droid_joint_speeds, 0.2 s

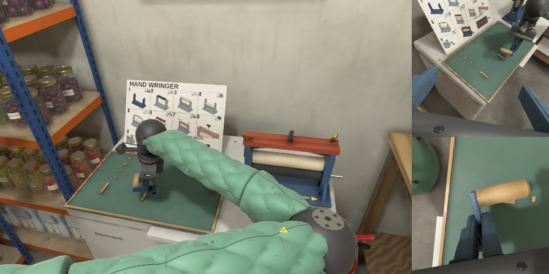R joints 42 77 -48 122 -92 80 -49, 599 -406 87, 2 26 -97, 100 0 2, 7. L joints 54 24 -29 119 -100 88 -8, 693 -11 383, 18 -79 -59, -98 -19 -4, 110. Torso joints 695. Base. Camera -77 -567 735, 82 -5 -58, -11 -99 -6

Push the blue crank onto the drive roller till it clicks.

[-0.24, 0.57, 0.07, -0.02, 0.29, -0.52, 0.21, 1.00, 0.00, 0.00, 0.00, 0.00, 0.00, 0.00, 0.00, 0.00, 0.000, 0.000, 0.000, 0.00]
